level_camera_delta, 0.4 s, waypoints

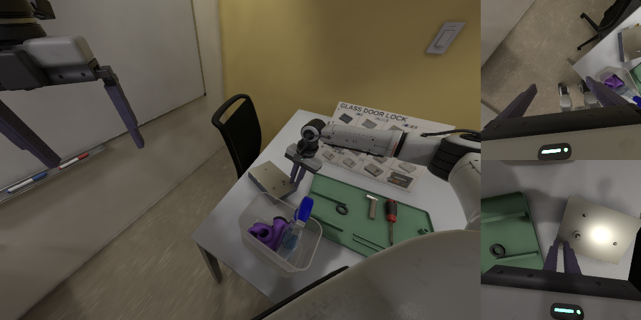R 231 538 438, 0 100 0, -67 0 74, 13. L -266 190 233, 0 100 0, 92 0 39, 128. Base. Head -23 43. Camera 597, 0 68 73, 100 0 0

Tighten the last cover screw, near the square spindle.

R500500501500399500500 L500500500
